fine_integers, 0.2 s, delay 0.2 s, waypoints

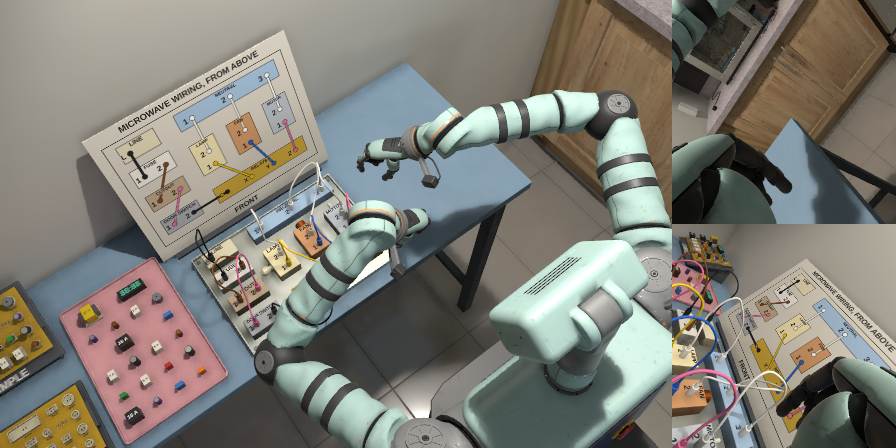R 569 -44 211, 15 18 -97, 78 58 23, 23, tips 13 15 105, 13 64 106, 5 37 62. L 413 -9 211, 14 0 -99, -3 100 -1, 22, tips 13 -16 104, 13 -63 105, 5 -37 62. Base. Camera 8 369 1289, 42 -23 -88, -58 -81 -6
56950,-4404,21139,13627,27474,3485,2268,1286,1503,10486,1305,6397,10557,522,3664,6213,41268,-881,21059,-427,29973,-45,2174,1299,-1555,10407,1323,-6306,10515,477,-3672,6249,0,0,0

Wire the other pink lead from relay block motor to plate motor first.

56506,-4918,22578,9946,27374,1687,2313,1298,1532,10491,1308,6338,10554,520,3655,6212,39339,-1623,22213,-350,31894,-95,2157,1307,-1534,10408,1317,-6311,10512,520,-3677,6220,-43,103,-1
